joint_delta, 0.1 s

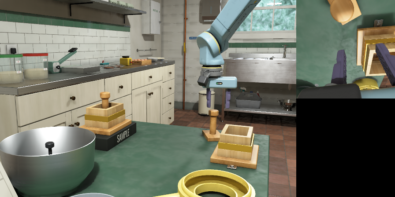R joints -16 32 -38 110 11 55 31, 515 -99 132, -1 -1 -100, -99 -15 1, 46. Torso joints 461. Camera 337 821 320, 39 -90 -18, -92 -40 0

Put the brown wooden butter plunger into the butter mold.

R537516512470497513464500
